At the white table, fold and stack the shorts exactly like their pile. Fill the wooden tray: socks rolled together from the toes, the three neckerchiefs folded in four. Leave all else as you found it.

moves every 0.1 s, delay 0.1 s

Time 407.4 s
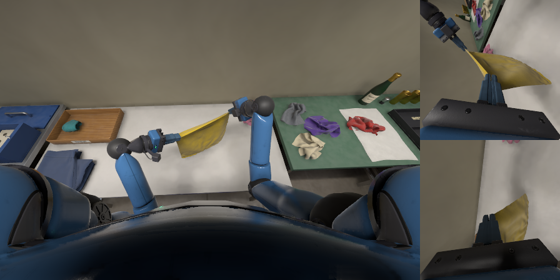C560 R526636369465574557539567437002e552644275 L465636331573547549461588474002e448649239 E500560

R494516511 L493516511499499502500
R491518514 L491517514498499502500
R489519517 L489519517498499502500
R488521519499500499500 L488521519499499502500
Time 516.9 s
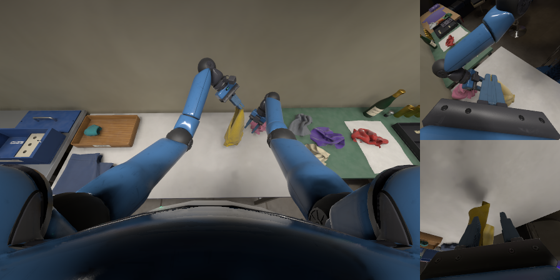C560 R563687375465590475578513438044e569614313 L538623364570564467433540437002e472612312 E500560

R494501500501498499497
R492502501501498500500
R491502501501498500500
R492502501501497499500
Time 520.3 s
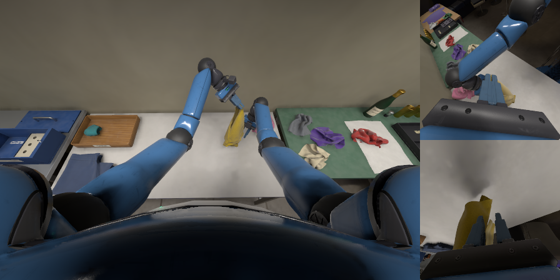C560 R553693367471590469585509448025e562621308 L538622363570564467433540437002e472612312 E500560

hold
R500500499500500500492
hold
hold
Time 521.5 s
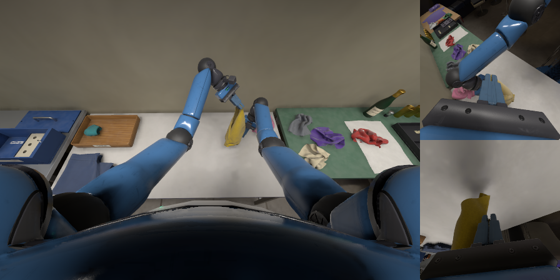C560 R553693367471590469585509448006e562621308 L538622363570564467433540437002e472612312 E500560

hold
hold
hold
hold
hold
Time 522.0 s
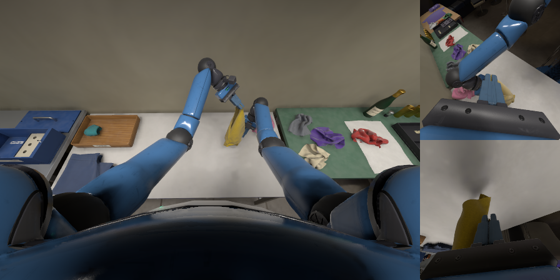C560 R553693367471590469585509448006e562621308 L538622363570564467433540437002e472612312 E500560

hold
hold
hold
hold
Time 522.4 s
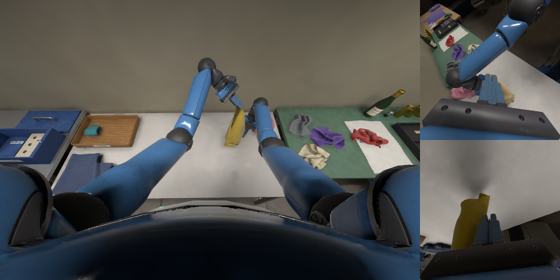C560 R553693367471590469585509448006e562621308 L538622363570564467433540437002e472612312 E500560

hold
hold
hold
hold
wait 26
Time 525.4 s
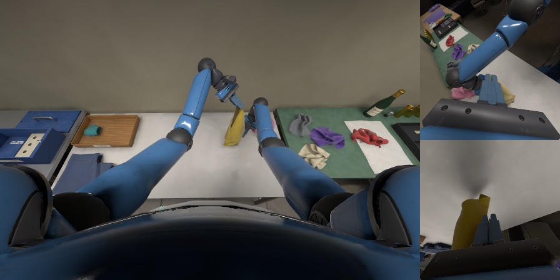C560 R553693367471590469585509448006e562621308 L538622363570564467433540437002e472612312 E500560

hold
R500499500503502499500 L499500500501499500500
R501499500506504499500 L498499499503499500500
R501498498506505499500 L497499498504499499500
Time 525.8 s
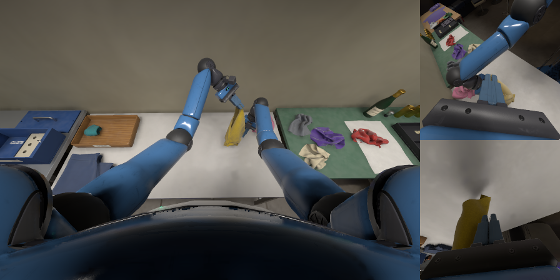C561 R553693367471592473583511446006e561625304 L538622363570564469434541437002e471613311 E500560

R501497498506506500500 L496499497504499499500
R501497499507505500500 L494499497503499499500
R502496500507505499500 L493499498503499500500
R502496500506505499500 L491500498504498500500
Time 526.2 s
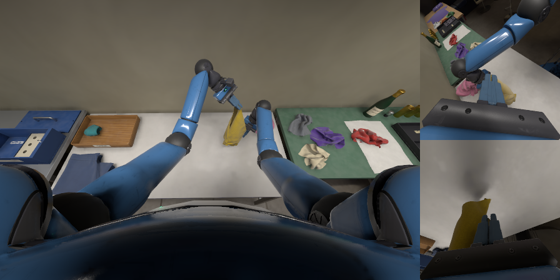C560 R554691367470594485579515441006e561632297 L536622363571565473436545438002e470616310 E500560

R502495499506505500500 L490500497504498499500
R502494499506505500500 L489499497503499499500
R503494499506505499500 L488499496503499499500
R503493499507505499500 L488500496504499499500
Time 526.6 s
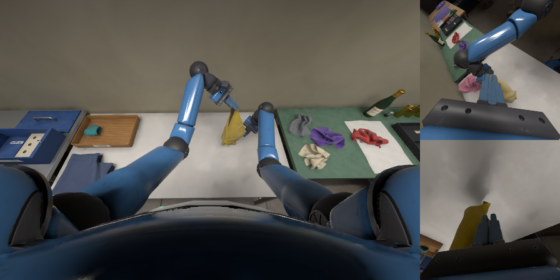C560 R555689367470595496574520436006e561636290 L531622362573566479438549439002e467621306 E500560

R503493499507505499500 L487501495504499500500
R503493499506505499500 L487500496503499500500
R503492499506505499500 L486500496503499499500
R502491499506505500500 L486501496504499499500
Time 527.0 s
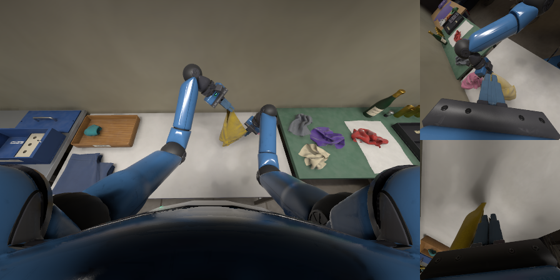C560 R556685367472596508570526433006e561640284 L525622360573566484439553441002e463625303 E500560

R501491498506505500500 L486501495504499499500
R501491499507505499500 L486501495503499499500
R501491498507505499500 L486502494503499500500
R501491498506505499500 L487502494504499500500
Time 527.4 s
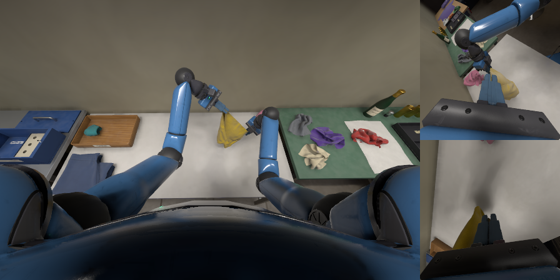C560 R557682366474595520565532431006e560643277 L519623358574566489441557443002e460629299 E500560

R500491499506505499500 L487502495504498499500
R500492498506505500500 L488502495503498499500
R499492499507505500500 L488502495503499499500
R499492499507505499500 L488502495504499500500
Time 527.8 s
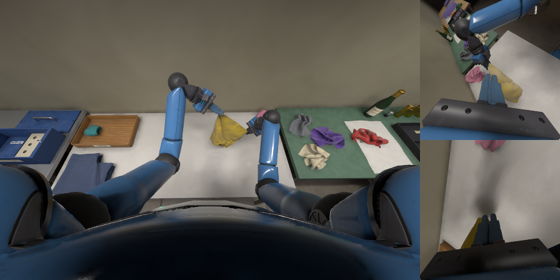C560 R557678365477592531559538429006e559645271 L513624356575566494443561445002e457632295 E500560

R498492499506505499500 L489502494504499500500
R498493498506505499500 L490502494503499499500
R498494498507505500500 L490502495503499499500
R497494498505504500500 L490502494504499499500
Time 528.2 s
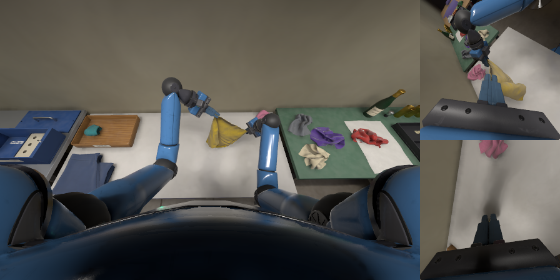C560 R556675365481589541555545429006e558647265 L509625353576565499445564447002e454636291 E500560

R497494498504503500500 L490502493504498499500
R496494499503503500500 L489503493504498500500
R496494498503502499500 L488503493504499500500
R496493498503502499500 L487504491504499499500
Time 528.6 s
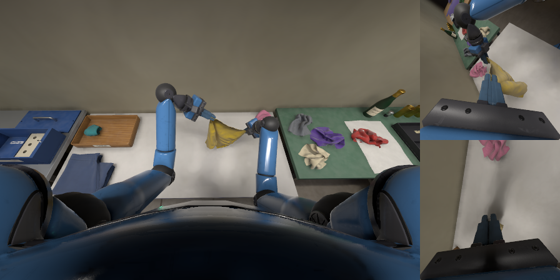C560 R555672364483587547552548429006e556648262 L504626350576564505446568450002e451639286 E500560

R495493498503502500500 L487504490504499499500
R494492498503503500500 L486505490503499499500
R494492498503503500500 L486505489503498499500
R494491497503502500500 L486506488504498500500
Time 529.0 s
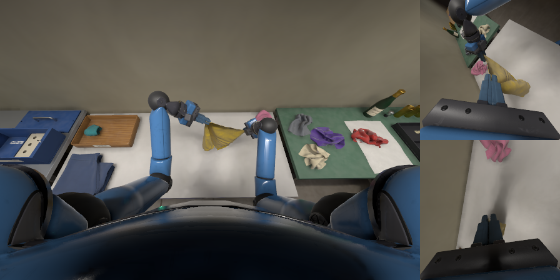C560 R553669364485585551550551429006e556648260 L498628347577563510448571452002e449642280 E500560

R494491497503502500500 L486506488504499500500
R494491497503502499500 L485506488504499499500
R493490498503502499500 L485507488504499499500
R492490497503503500500 L485508488504498499500
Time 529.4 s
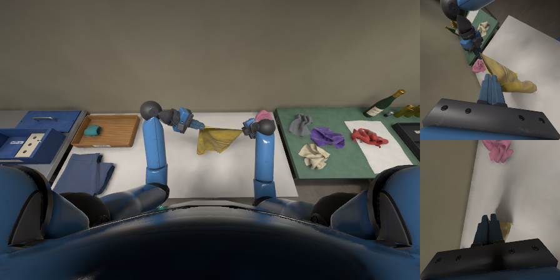C560 R550665362488582555548554430006e555649257 L491632341577561516450575456002e446646269 E500560

R492489497503503500500 L485508487504498500500
R492490497503502500500 L485508487503499500500
R492490497503502500500 L486508487503499499500
R492490497503502500500 L487508487504499499500
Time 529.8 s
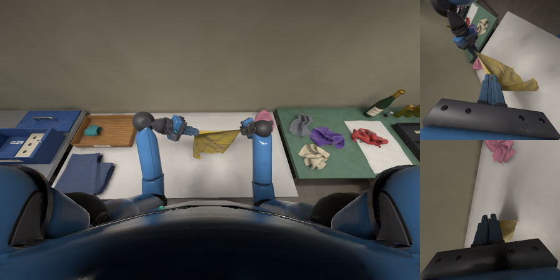C560 R546661361490580559545556431006e554649255 L485635336577560521452577458002e445648262 E500560

R491489497503502500500 L487508488504499500500
R491490497503503500500 L487508488504498500500
R491489497503503499500 L488508488504498499500
R492490496503502499500 L488508488504499499500
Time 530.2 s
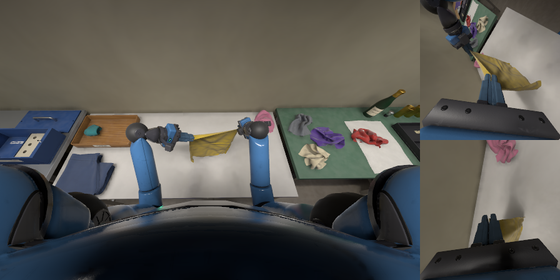C560 R542656360493577563543560432006e553649253 L479639330578557527454580463002e446649248 E500560

R492490497503502500500 L489508489503499500500
R492491497503502500500 L490508490503498500500
R492491497503502500500 L490507490504498499500
R492492497503502500500 L490506491504499499500
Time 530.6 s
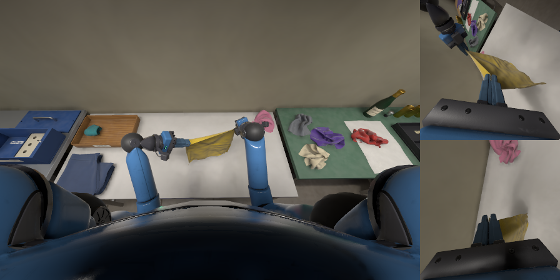C560 R538652358496574567541563434006e553649251 L475642325578554532456583466002e448649239 E500560

R493492497503503500500 L491506491503499500500
R494493497503503500500 L492506492503499500500
R494494498503502499500 L493505493504498500500
R495495499503502499500 L494504494504498500500
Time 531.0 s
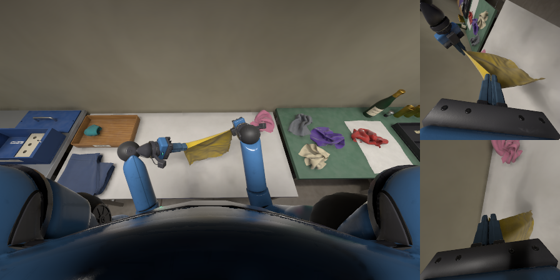C560 R535649357499571570539565435006e553649250 L472645322577552537457585470002e450649233 E500560

R495495499503502500500 L494504494504499500500
R497495499503502500500 L495503495504499499500
R498497499503503500500 L496502496503498499500
R499498499503503500500 L497502497503498500500
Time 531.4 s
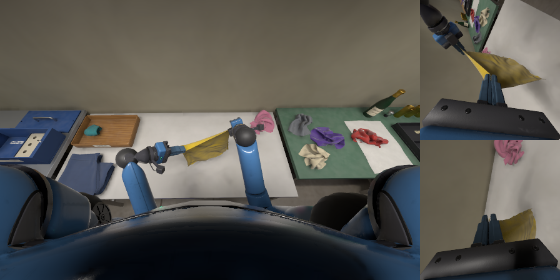C560 R533647356501568573537568436006e553649249 L470646320577549541458587474002e452648229 E500560

R499499500503502500500 L497501498504499500500
R500499500502501500500
hold
hold
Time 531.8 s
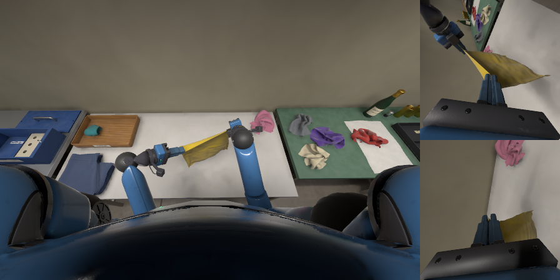C560 R532646356503566575535570438006e553649247 L469647320577547544459588477002e454648226 E500560

hold
hold
hold
hold
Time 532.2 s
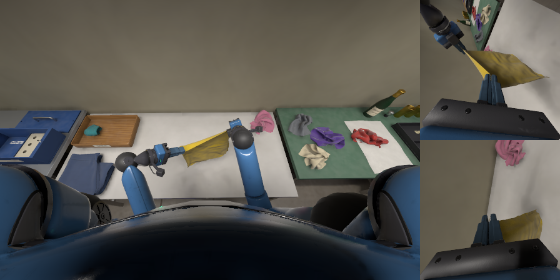C560 R532647356503566575535570438006e553649247 L469647320577547544459588477002e454648225 E500560

hold
hold
hold
R501500501
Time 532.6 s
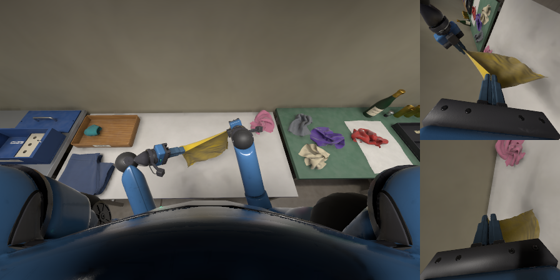C560 R532646356503566575535570438006e553649247 L469647320577547544459588477002e454648226 E500560

hold
hold
hold
hold
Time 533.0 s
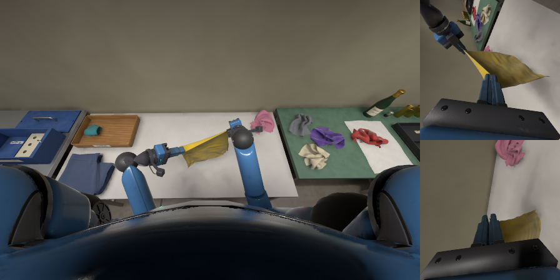C560 R532647356503566575535570438006e553649247 L469647320577547544459588477002e454648226 E500560

hold
hold
hold
hold
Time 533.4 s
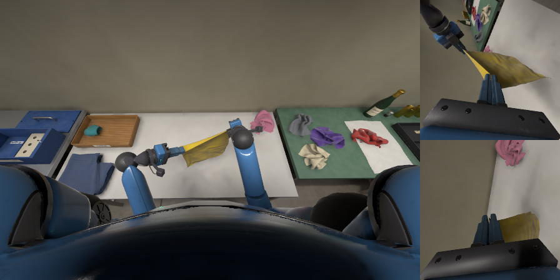C560 R532647356503566575535570438006e553649247 L469647320577547544459588477002e454648226 E500560

hold
hold
hold
hold
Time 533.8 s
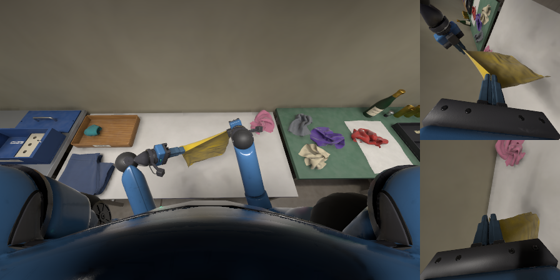C560 R532646356503565576535570438006e553649247 L469647320577547544459588477002e454648226 E500560

hold
hold
hold
hold
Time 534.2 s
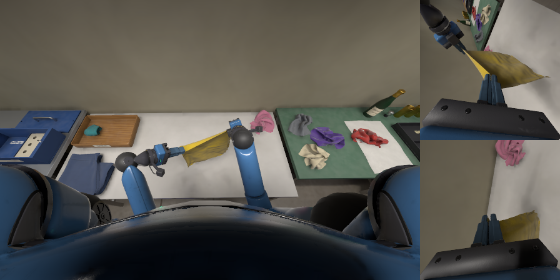C560 R532646356503565576535570438006e553649247 L469647320577547544459588477002e454648226 E500560

hold
hold
hold
hold
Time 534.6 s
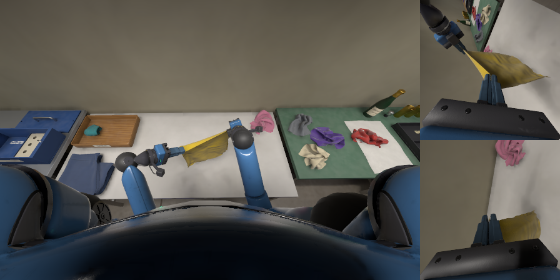C560 R532647356503566575535570438006e553649247 L469647320577547544459588477002e454648226 E500560

hold
hold
R501501501 L499501500
R501502501 L499502500
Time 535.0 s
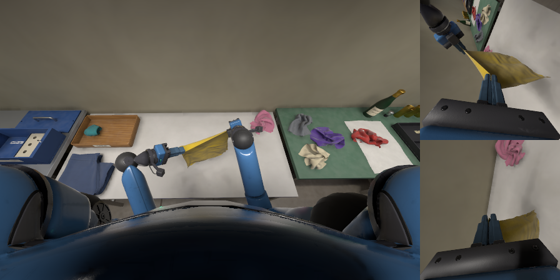C560 R532647356503566575535570438006e553649247 L469647320577547544459588477002e454648226 E500560

R501504501 L500503500499500501500
R501505500 L500505500
R501507500499500499500 L499507500
R501508500 L499508499499500501500
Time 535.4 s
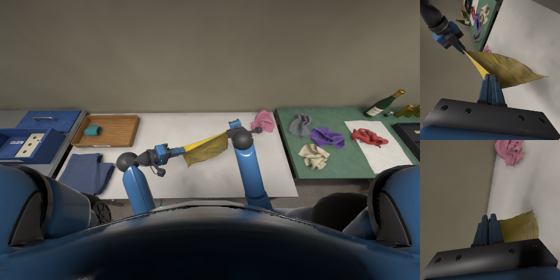C560 R532648356503566575535570438006e553650246 L470649320576548544458588477002e454647225 E500560

R500508500 L499508500
R500509500 L500509500
R500510500 L500510500500500501500
R500510500 L500510500
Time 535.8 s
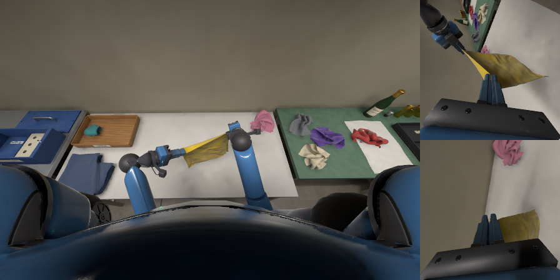C560 R532653356504566575536569437006e554650244 L470653320576549543458587476002e455647224 E500560

R500510500 L499510500499500501500
R501510500 L499509500
R501509500499500500500 L500508500
R500507500 L500508500500500501500
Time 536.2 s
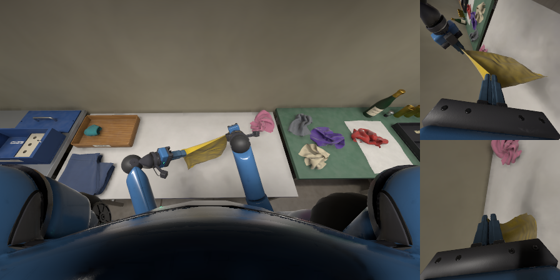C560 R532657356504567575536569437006e554650243 L470657320576550543457587476002e455647223 E500560

R499506502 L499507501
R499507503 L498506502499500501500
R498506505 L497506504
R496505506 L496506506499500501500
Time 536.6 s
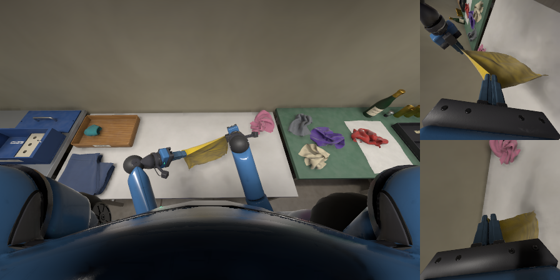C560 R531660357504567574536568437006e554650243 L469660321575551543456586475002e454647224 E500560

R496506508 L495505508500500502500
R495506509 L494505509500500502500
R495506509 L494506509499500501500
R495505509 L494506508499500501500
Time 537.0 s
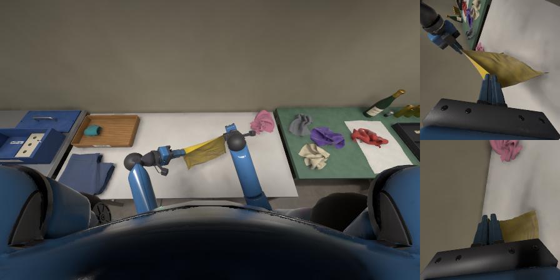C560 R530662360504567574536568436006e553650245 L467662324574552542454585475002e453648226 E500560

R495505509 L495505508
R495505509 L495505508499500501500
R495505509 L494506509
R495506509499500499500 L493506510500500502500
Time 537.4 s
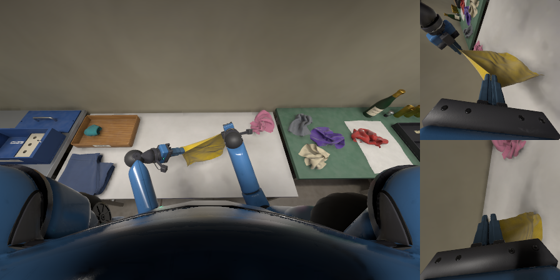C560 R527665365504567574536569437006e552649250 L465665329573554541453584473002e451649232 E500560

R495506510 L493506510
R494506510 L494506510499500501500
R494506510 L494506510499499501500
R494506511 L494506510
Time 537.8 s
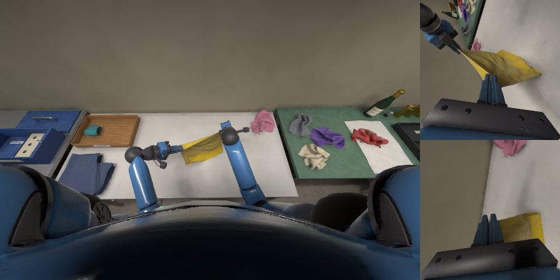C560 R525668369505567574537568436006e550649254 L462668333572555541452583473002e449649236 E500560

R494507510499500500500 L494506509499500502500
R494507510 L493507510
R494507511 L493508511499500502500
R494509511 L493509510499500502500
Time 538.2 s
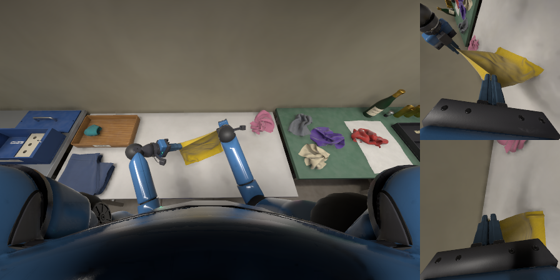C560 R522671373505568573537567435006e548648257 L460671337571557541450582472002e448650240 E500560

R495509511 L493508510
R495508510499500499500 L493508510499500502500
R494508510 L493508511
R494509511 L494510510499500502500
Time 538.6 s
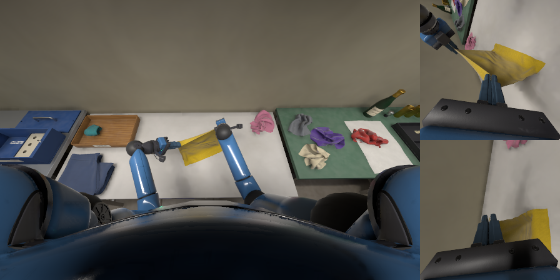C560 R519675378506569572537566435006e546647263 L457675343570559540448580471002e445650246 E500560

R494510511 L493510510
R494511511 L493511510
R494512511 L493512511499500501500
R494512511 L493513512499500502500
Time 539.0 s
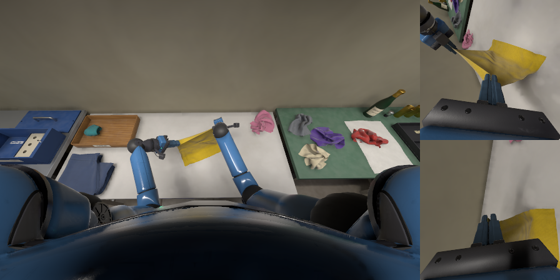C560 R516680383506569572537566435006e544646268 L454680348569561539447579470002e444649251 E500560

R493513512 L492513512
R493514512499500500500 L492514512
R493515512 L492515512500500502500
R493514512 L492515511499500502500
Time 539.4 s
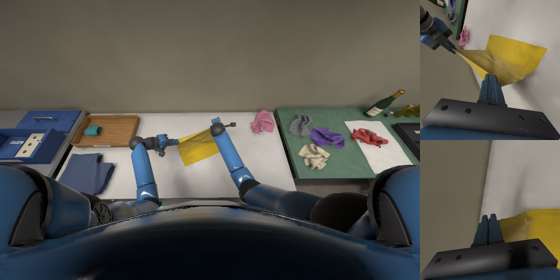C560 R513687389506569572537565434006e541643273 L451687353568562539446578470002e441648256 E500560

R494514511 L493514511
R495514510 L494513510499499502500
R495512509500499500500 L494512509
R495511508 L494511508
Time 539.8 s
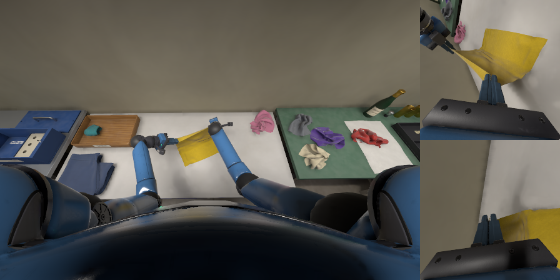C560 R511693393506569572538565434006e539641279 L448693358567564538445577468002e439647261 E500560

R496509507 L495509507500500501500
R497508506 L496508505499500502500
R498506504499500500500 L497505504
R499503502 L498503502
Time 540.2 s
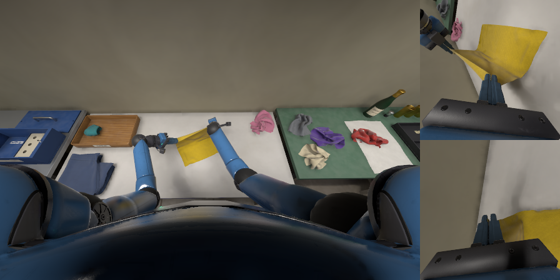C560 R509696396506570572538565434006e537639283 L447696361566565538443576468002e438646265 E500560

L499501500500500501500
hold
hold
hold
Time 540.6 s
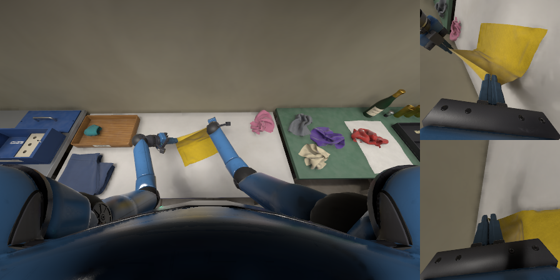C560 R509697396506570571538565434006e537638283 L446697361565566538443575468002e438646265 E500560

hold
hold
hold
hold
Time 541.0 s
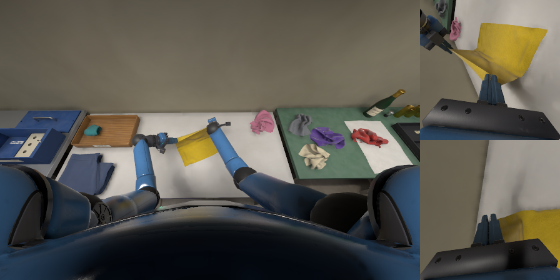C560 R509697396506570571538565434006e537638283 L447697361565566538443575468002e438646265 E500560

hold
hold
hold
L499500500
hold
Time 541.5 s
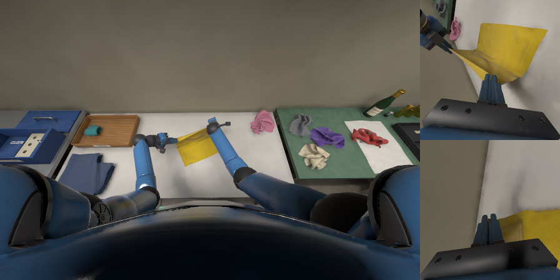C560 R509697396506570571538565434006e537638283 L446697361565566538443575468002e438646265 E500560

hold
R501500500
hold
hold
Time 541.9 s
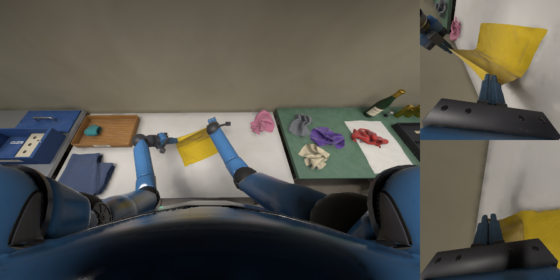C560 R509697396506570571538565434006e537638283 L446697361565566538443576468002e438646265 E500560

hold
hold
hold
hold
hold
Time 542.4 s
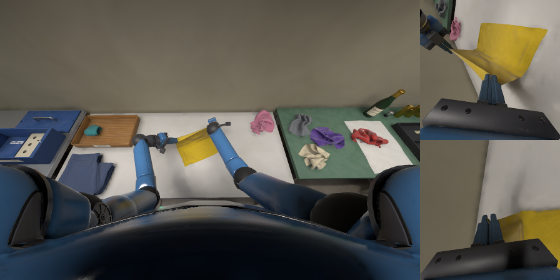C560 R509697397506570571538565434006e537638283 L446697361565566538443576468002e438646265 E500560

R501501499 L500500499
R502502498 L500502499499501501500
R503503496 L500503499
R504504495500500501500 L501504498500501501500
